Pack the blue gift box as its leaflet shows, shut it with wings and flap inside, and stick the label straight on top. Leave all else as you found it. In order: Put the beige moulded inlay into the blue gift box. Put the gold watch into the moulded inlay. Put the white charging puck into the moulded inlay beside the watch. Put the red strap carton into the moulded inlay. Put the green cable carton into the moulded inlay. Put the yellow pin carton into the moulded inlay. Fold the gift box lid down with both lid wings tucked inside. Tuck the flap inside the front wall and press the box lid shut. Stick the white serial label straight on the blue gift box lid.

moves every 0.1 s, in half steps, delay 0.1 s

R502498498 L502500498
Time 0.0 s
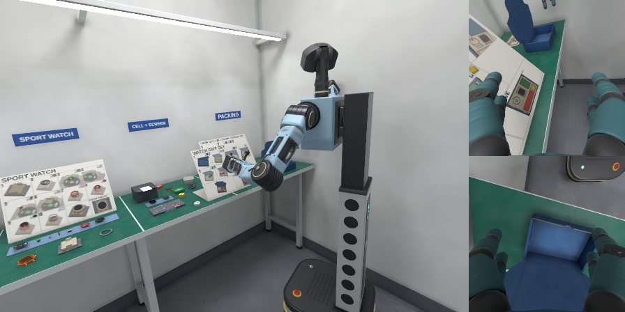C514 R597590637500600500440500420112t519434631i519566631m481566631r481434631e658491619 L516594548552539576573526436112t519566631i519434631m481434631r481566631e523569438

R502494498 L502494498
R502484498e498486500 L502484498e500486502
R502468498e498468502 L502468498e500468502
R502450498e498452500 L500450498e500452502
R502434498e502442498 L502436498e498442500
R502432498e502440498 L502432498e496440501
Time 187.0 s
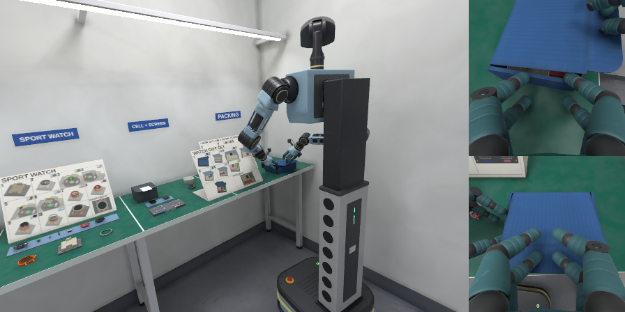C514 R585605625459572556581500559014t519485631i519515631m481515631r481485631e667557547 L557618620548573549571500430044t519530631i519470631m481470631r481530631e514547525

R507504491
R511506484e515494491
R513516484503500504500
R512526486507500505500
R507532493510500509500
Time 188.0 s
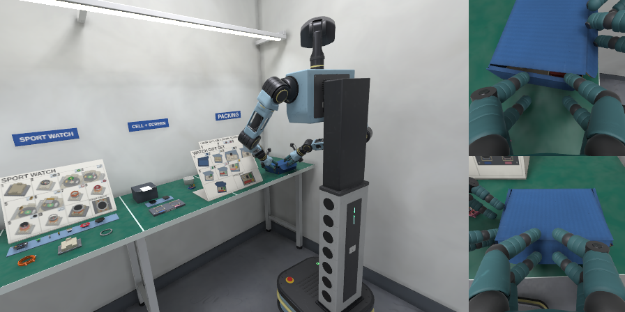C514 R586612624454562563581500559014t519485631i519515631m481515631r481485631e667556542 L557618620548573549571500430044t519530631i519470631m481470631r481530631e514547525

R492508512
R493502509 Lt499502500
R495490507502502502500
R495480507
R493470509500502500500m500500501
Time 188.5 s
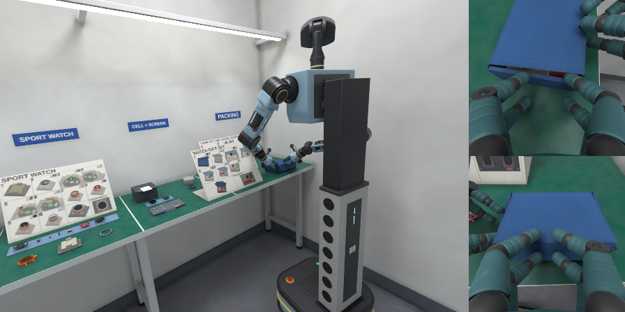C514 R584611626452559565581500559014t519485631i519515631m481515630r481486631e665557541 L557618620548573549572500430044t519530631i519470631m481470631r481530631e514547525

R494468511498500498500e510502523
R492466513493500495500
R491468516491500493500r500498501 Lt499502501
R490476514491500493500r500498501
hold
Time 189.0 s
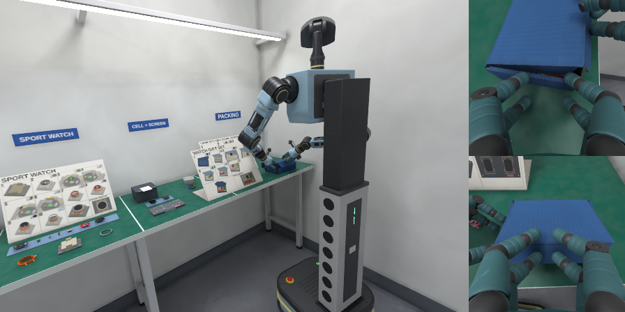C514 R583605628455564562581500559014t519485631i519515631m481514631r481486631e667557546 L557618620548573549572500430044t518530631i519470631m481470631r481530631e514547525

Lt500503500
Rm500501500r500497501
Li500500499
hold
R501494496500500500500
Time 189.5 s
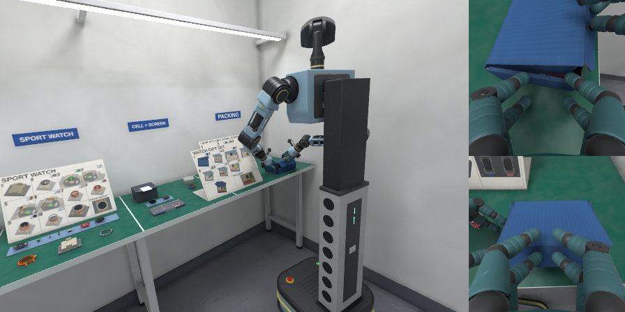C514 R583605628455565562581500559014t519485631i519515631m481515631r481486631e667557547 L557618620548573549572500430044t519530631i519470631m481470631r481530631e514547525

R508482487497500496500
R513470482493500493500r500496501 Li500500501
R513460482486502490500 Lt499502501
R510454486484502489500r500499500
R505454493482500487500r500502499e495504531
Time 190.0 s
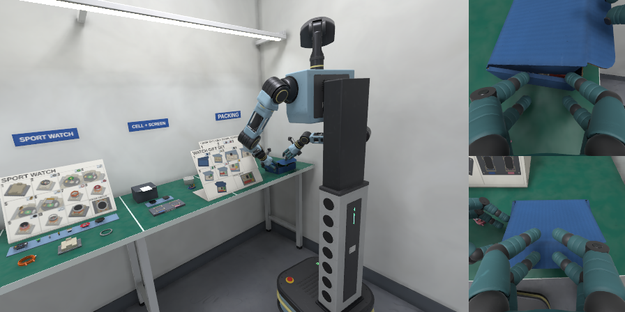C514 R585598625459571557581500558014t519485631i519515631m481515631r481483632e669557547 L557618620548572549571500430045t519531631i519470631m481470631r481530631e514547525

R502462498484500489500
R500476500488500492500
Rr500501500
hold
Lt500501500
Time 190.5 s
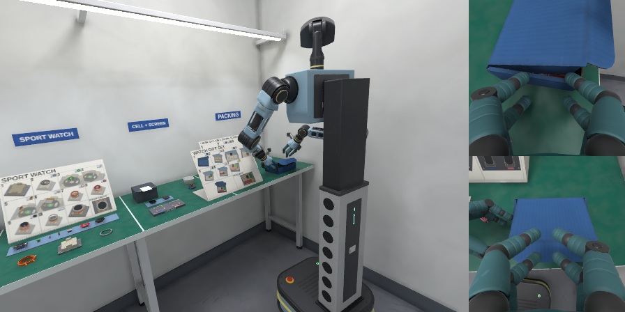C514 R585595625462576552581500559014t519485631i519515631m481515631r481485631e668557551 L557618621548572549571500430045t518531631i519470631m481470631r481530631e514547525

hold
R503502495
R517518479509500507500 Lt499500500
R530540460518500513500
R529562459523500516500
R521572470523500516500
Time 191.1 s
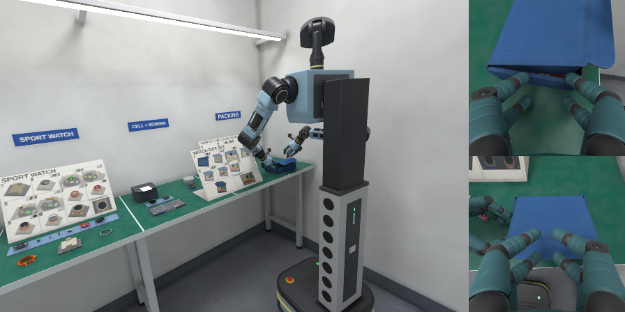C514 R588599621459570558581500558014t519485631i519515631m481515631r481485631e672555543 L557618620548572549571500430045t518531631i519470631m481470631r481530631e514547525

R503564491 Li500500499
R491548510 Li500501499
R481526521503498504500
R482508523e489510528
R485486519e496506525
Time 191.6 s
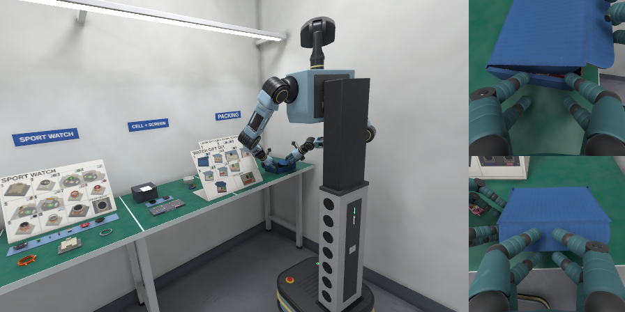C514 R587608622455564562581500559014t519485631i519515631m481515631r481485631e670556541 L557618621548572549571500430044t518530631i519470630m481470631r481530631e514547525

R492470512500500500500e501502518 Li500500501
R492460512e503502516
R492454512e503502516
R490454512 Lt500501500
R493458507 Li500499500
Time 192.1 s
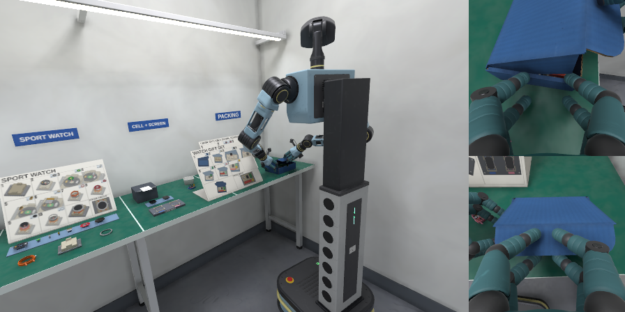C514 R585602625455564562581500559013t519485631i519515631m481515631r481485631e670556545 L557618621548572549572500430043t518530631i519471631m481470631r481530631e514547525

R507462491498500498500
R518466475493500495500
R522466472486500488500
R515464481479500483500 Lt500500501i500498501
R497460505472500478500
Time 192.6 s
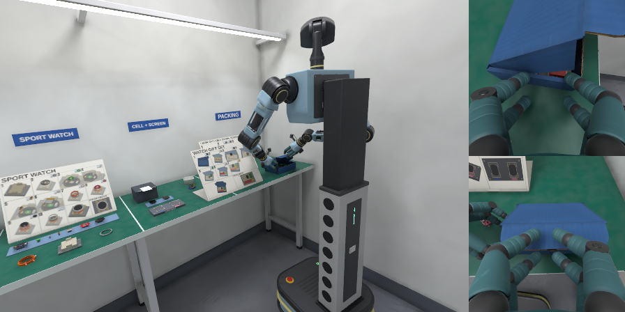C514 R587595622457568559581500559014t519485631i519515631m481515631r481485631e672555545 L557618620548573549571500430043t519530631i519470631m481470631r481530631e514547525

R483460521470500477500e446522574
R481470521477500482500
R486482513 Lt499501500i500499500
R494492503 Lt499501500
R500496500
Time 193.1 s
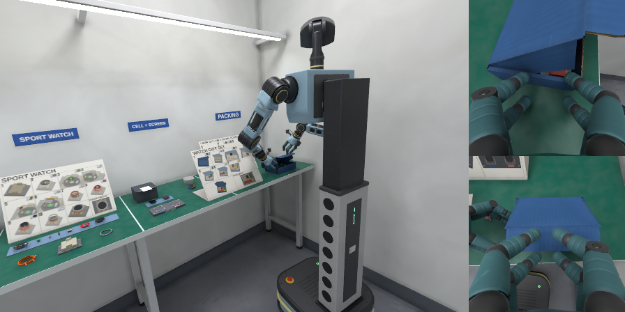C514 R585589625466581547581500559014t519485631i519515631m481515631r481485631e665558555 L557618621548572549571500430044t519530631i519470631m481470631r481530631e514547525

R502498500498500500500
Lt499501500
hold
hold
R494506511498500498500
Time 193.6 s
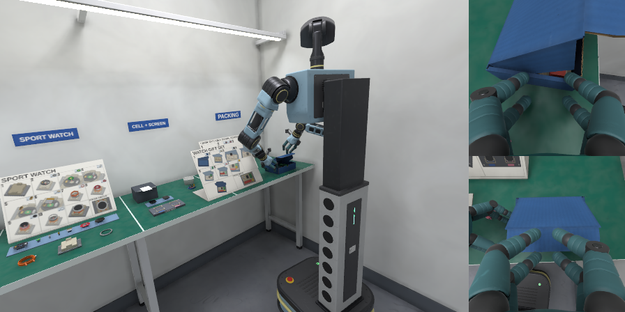C514 R585589625466582546581500559014t519485631i519515631m481515631r481485631e665558555 L557618620548573549572500430044t519530631i519470631m481470631r481530631e514547525

R487516520495498497500
R491528518498498498500
R499536504502498502500
R505544493512500508500
R506546489516500511500
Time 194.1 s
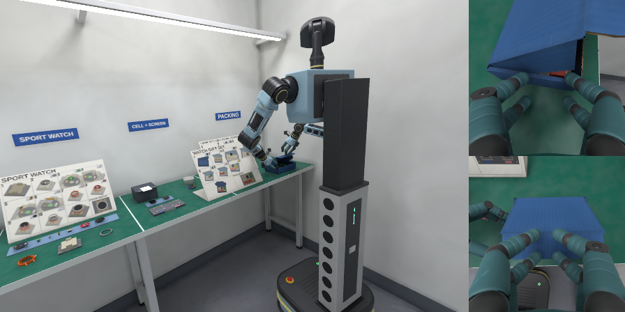C514 R584594627466582545580500559014t519485631i519515631m481515631r481485631e664559556 L557618621548572549572500430044t519530631i519470631m481470631r481530631e514547525

R505546493519500515500
R502540498519500515500
R496534503516500511500
R493528507512500508500
R488520514e494502511
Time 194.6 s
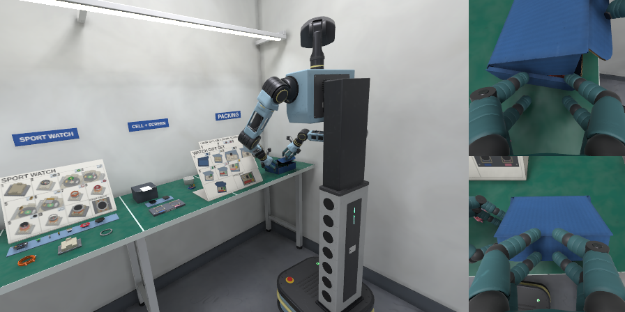C514 R584602627460573555581500559014t519485631i519515631m481515631r481485631e667558550 L557618620548573549572500430044t519530631i519469631m481470631r481530631e514547525

R485512519e489504520
R484506523 Li500501500
R484502523
R483498521
R487498518
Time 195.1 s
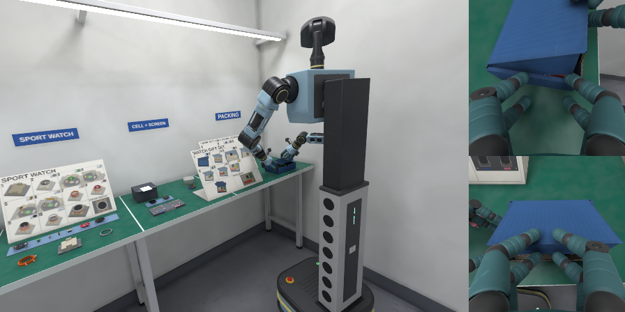C514 R581604631459572556580500559014t519485631i519515631m481515631r481485631e664558554 L557618620548573549572500430044t519530631i519470631m481470631r481530631e514547525

Rr500499501
R497498505
R505494493m500500501
R513488482
R518480477
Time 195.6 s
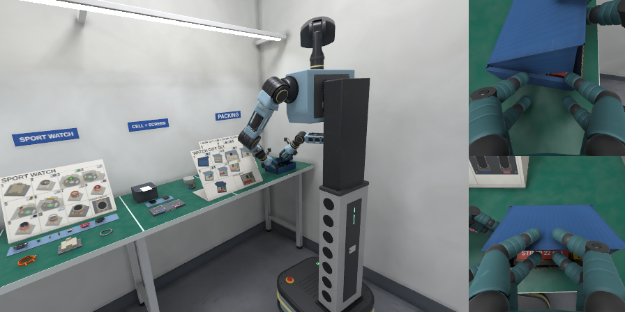C514 R581603631458572556580500559014t519485631i519515631m481515632r481485631e664559554 L557618621548573549572500430044t519530631i519470631m481470631r481530631e514547525

R518474477m500500499
R511480484m500500499
hold
R502496498
hold
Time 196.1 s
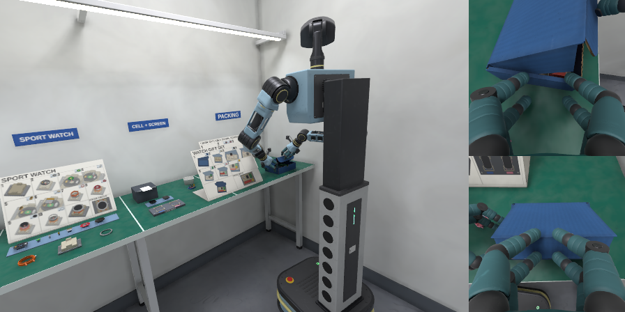C514 R583600628458572556580500559014t519485631i519515631m481515631r481485632e667558551 L557618620548573549572500430044t519530631i519470631m481470631r481530631e514547525

hold
hold
L502500498497500505500
L504494497493500507500
Rr500500499 L505490493486502514500i500501500
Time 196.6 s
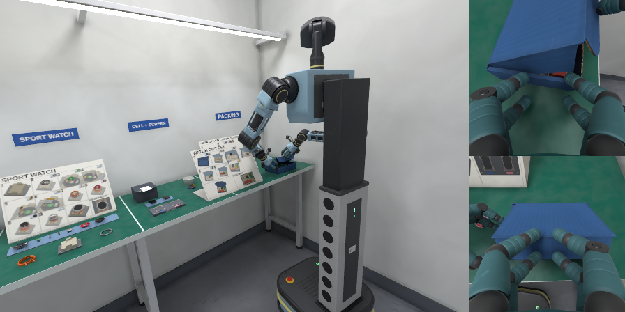C514 R583599629458572556581500559014t519485631i519515631m481515631r481485632e667558551 L557617620547574548572500430044t518530631i519470631m481470631r481530631e514546526

L504488489479508520500t500501500
L506486487476512524500e490474536
L506488487474516527500i500499500
L504492489478514526500t500499500
L503500493481510521500
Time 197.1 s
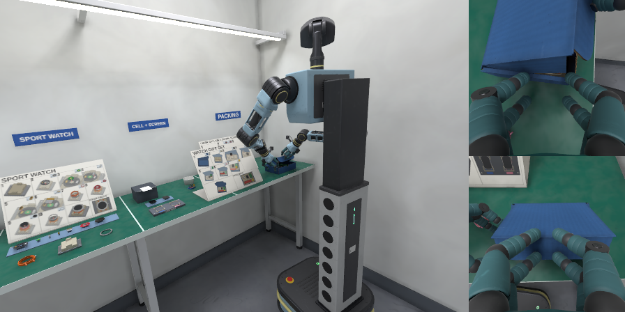C514 R583599629459572556581500559014t519485631i519515631m481515631r481484631e667558551 L558616618537587533566500425044t518531631i519470631m481470631r481530631e513542532

R498508500 L501504496487504516500
R496516503 L502506498490502510500
R493522507 L500508498
R491520510r500501500 Lt500501500
R491522510m500500501r500501501
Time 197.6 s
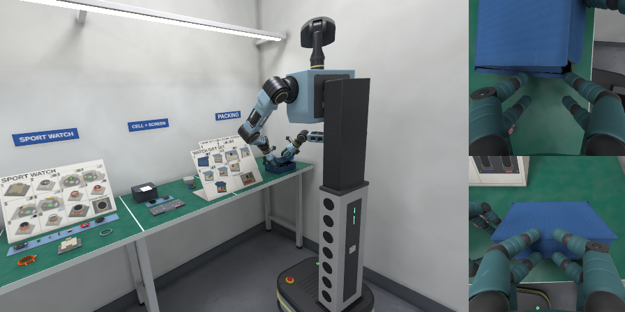C514 R582602629459572556581500559014t519485631i519515631m481515631r481485630e665558552 L558616618532591527565499424043t519529631i519470631m481470631r481530631e515541536

R495524505
R498526502
R502526498 Lt499501501
R504524497
R503522495r500499500 Lt499502501
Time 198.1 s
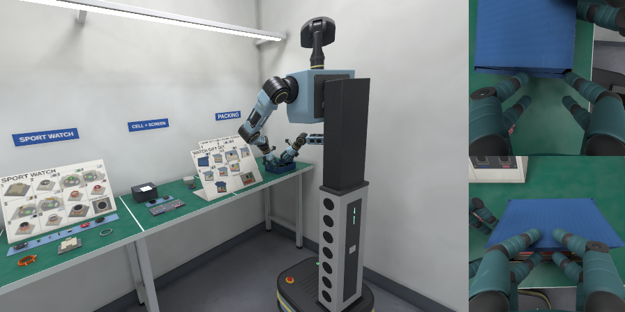C514 R582607630458572556580500559013t519485631i519515631m481515631r481486631e664559552 L558616618532591526565499424043t519529631i519470631m481470631r481530631e515541536

R503520495 Lt499502501
R503518495r500499500
hold
Ri500501501m500500499 Lt499502501
Ri500502501
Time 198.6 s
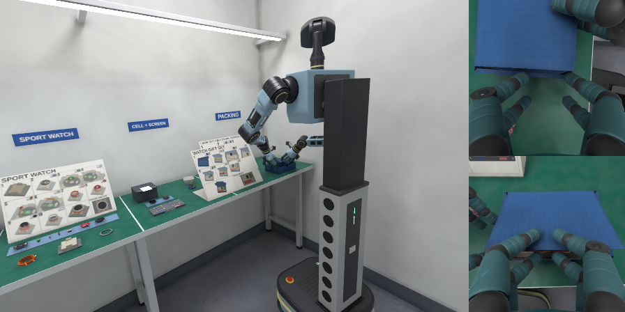C514 R583610629459572556581500559013t519485631i519514631m481515631r481485631e664559551 L558616618532591526565499424044t519530631i519470631m481470631r481530631e515541536

hold
hold
R505496493e511496502 L499500496
R512494488 L499494494t499502501
R516496485i500502501r500499500 L491490481
R514502486 L482484467
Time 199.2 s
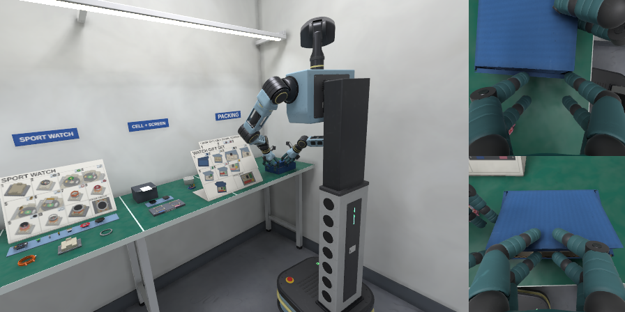C514 R584610628458572556580500559014t519485631i519515631m481515631r481484631e666558550 L557615617532591526565499424045t518531632i519470631m481470631r481530631e514540535

R508510488 L473458450t500499500
R505522491 L466438445t501499499
R501530496i500501500r500501500 L474444456
R500534498
R500534500
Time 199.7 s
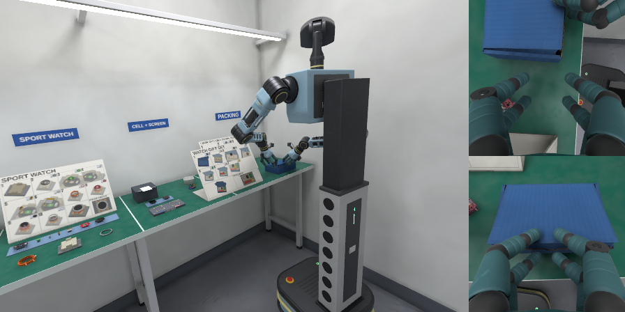C514 R585614627458571556581500559015t519485631i519516632m481515631r481485631e666558549 L552607609531591527565500424045t519531631i519470631m481470631r481530631e504539526

R502528500 L500496498
R502518500i500499500
hold
hold
hold
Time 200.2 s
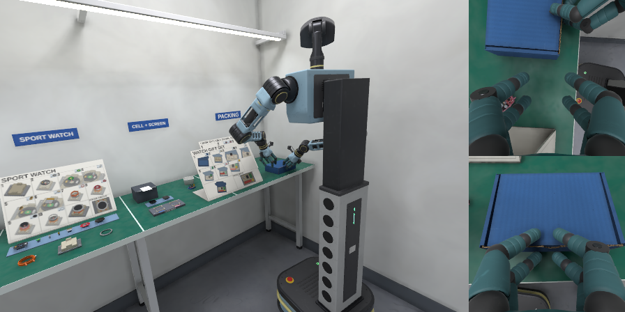C514 R585618627459572556581500559015t519485631i519516631m481515631r481485631e665558549 L552606609531591526565500424045t519531631i519470631m481470631r481530631e503539526

hold
hold
L502500500
Ri500499499
L502500500
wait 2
R503472493 L496470462t500490500i500510500m500510500r500495500
R510444488 L492440426
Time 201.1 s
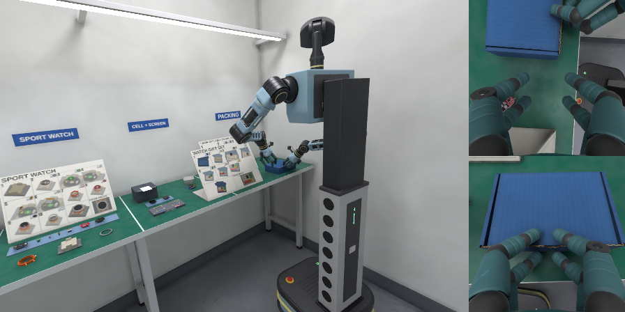C514 R585616627458572556581500559014t519485631i519515631m481515631r481485631e665558549 L552604607531591526565500424037t519526631i519473631m481473631r481528631e503538526

R525420478502498502500e549484488 L486418395t500495500i500505500m500505500r500495500
R543412464502496502500 L484410383t500496500i500504500m500504500r500495500
R567414452505494503500 L484408379t500498500r500495500e434452410
R586418445507492505500i500500501 L487412387i500503499m500503499r500497499e441446415
R599420439507492507500 L492436418t500493498i500512497m500512497r500489497
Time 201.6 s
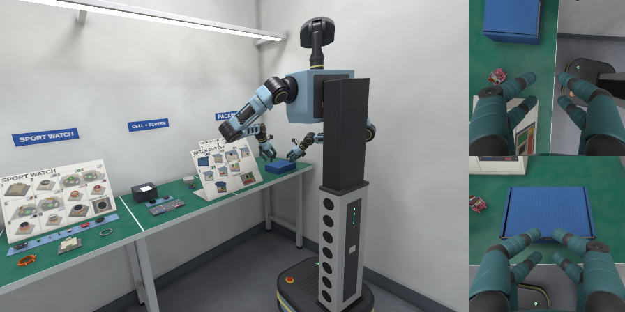C514 R596599619455569556579500562014t519485631i519515631m481515631r481485631e680552544 L548587584531591528565501424025t519520631i519479631m481480631r481522631e489531508

R597424439507492507500 Lt500499500i500501500m500501500r500498500
R569444454505494505500 L499488482t500501501
Lt500503501
hold
hold
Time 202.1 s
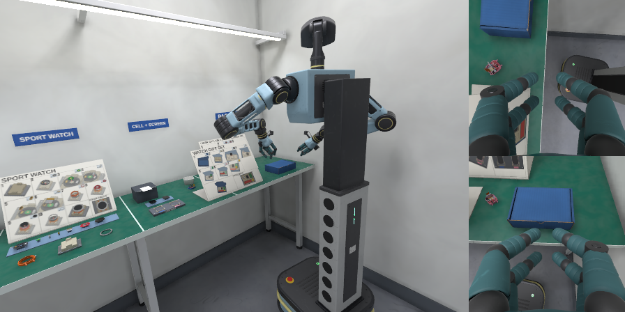C514 R607591612452567557576501564014t519485631i519515631m481515631r481485631e694539536 L548584581531591527565500424023t519520631i519481631m481481631r481520631e486528504

L500498498
hold
hold
hold
R501498496
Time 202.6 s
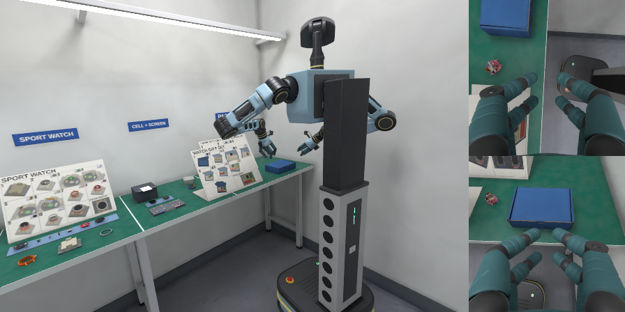C514 R607590612452567557577501564014t519485631i519515631m481515631r481485631e694539536 L548584581532591526565500424023t519520631i519480631m481481631r481520631e486528504

L502498498
hold
R502500498
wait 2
B500502501
B501509503
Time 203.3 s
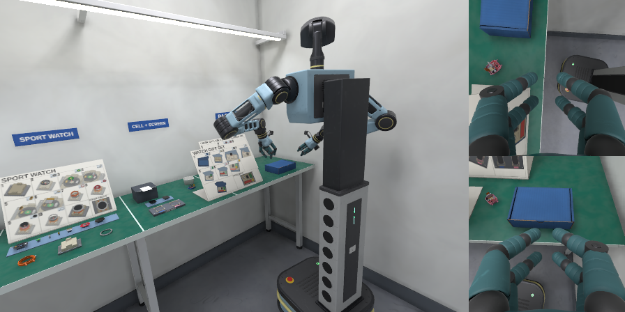C514 R607591611452567557576501564014t519485631i519515631m481515631r481485631e694539536 L547584580531591526565500424023t519520631i519480631m481481631r481520631e486528504

B501519505
B502530508
B502540512
B502548514
B503555516
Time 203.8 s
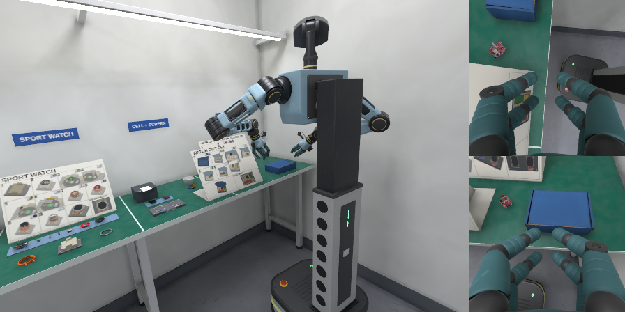C514 R588591604450567555574501567014t519485631i519515631m481515631r481485631e678539531 L530584571530591527567500426023t519520631i519480631m481481631r481520631e471528492

B503560517
B503564519
B503566519
B503566520
L499500496 B503565519
